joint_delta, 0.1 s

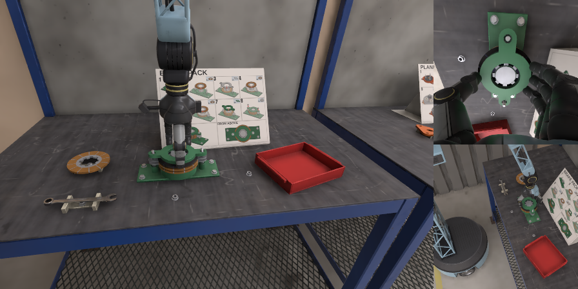R joints 39 67 10 96 -27 18 -5, 623 -340 82, 1 0 -100, 100 -8 1, 100, tips 0 -63 175, 30 55 178, 0 61 178, -30 52 178. Torso joints 890. Base. Camera -1 -283 447, 84 -24 -49, -25 -97 4

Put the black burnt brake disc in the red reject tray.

R501487502510502503499485t500531498i500482499m500478499r500487499 T501 B500500500
